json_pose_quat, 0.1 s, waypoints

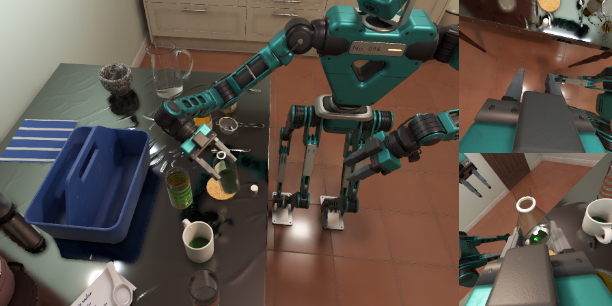R 442 -415 176, 42 77 -48, 80 -56 -21, 57. L 415 -70 174, 0 -59 -81, -100 0 0, 45. Camera 977 -349 874, -64 -6 -76, -10 100 0
{"right": {"position": [0.442, -0.415, 0.176], "rotation": [0.312, -0.786, -0.350, -0.403], "gripper": 0.057}, "left": {"position": [0.415, -0.070, 0.174], "rotation": [0.220, 0.672, -0.673, 0.218], "gripper": 0.045}}

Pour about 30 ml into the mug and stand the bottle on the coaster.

{"right": {"position": [0.403, -0.428, 0.156], "rotation": [0.294, -0.727, -0.468, -0.407], "gripper": 0.049}, "left": {"position": [0.415, -0.071, 0.173], "rotation": [0.221, 0.670, -0.675, 0.218]}}
